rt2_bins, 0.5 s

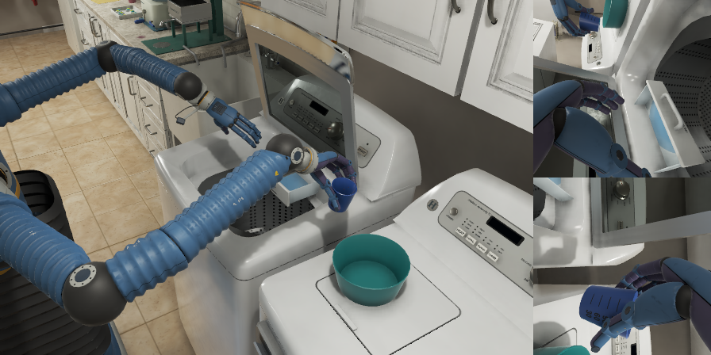R 820 -684 1114, 41 -42 -81, 81 57 12, 66, tips 15 -1 143, 23 80 143, 6 81 143, -10 80 139. L 783 -210 1058, 54 5 -84, -24 97 -10, 116, tips 15 27 139, 23 -111 142, 6 -111 142, -11 -112 137. Camera 159 -1416 1848, 42 70 -58, 86 -52 0

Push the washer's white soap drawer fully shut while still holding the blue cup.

0 116 36 126 95 118 115 144 128 128 128 128 128 128 128 128 128 128 128 128 129 90 54 146 113 80 0 128 128 128 128 128 128 128 128 128 128 128 128
